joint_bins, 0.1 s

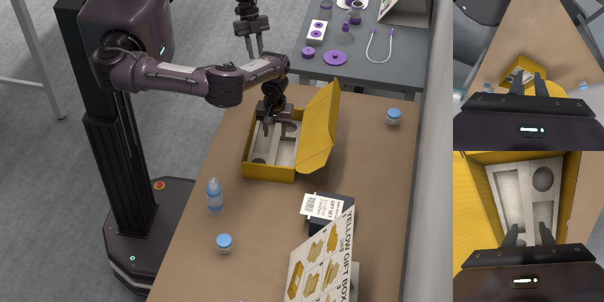R joints 92 8 -116 86 -64 4 78, 461 -4 84, 0 0 -100, -100 0 0, 44. L joints 90 97 -102 136 -55 3 69, 357 245 196, 24 -42 -88, 85 52 -2, 24. Torso joints 792. Base. Camera 662 -1289 1456, -18 64 -74, 98 21 -6

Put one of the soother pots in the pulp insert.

133 137 131 138 123 129 132 102 117 127 135 127 132 126 127 55 131 128 128 128
